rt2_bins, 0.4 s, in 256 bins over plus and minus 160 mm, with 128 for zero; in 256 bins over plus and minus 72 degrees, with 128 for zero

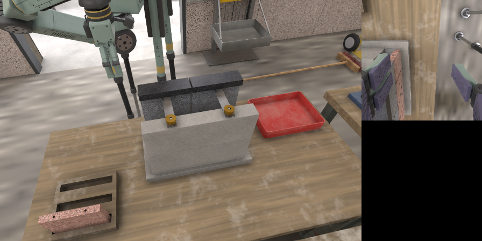R 525 80 325, 0 0 -100, -96 -26 0, 78. Base. Camera 1084 344 711, -66 -8 -75, -8 100 -4

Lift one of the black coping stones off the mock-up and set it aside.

0 128 128 128 128 128 128 90 147 184 128
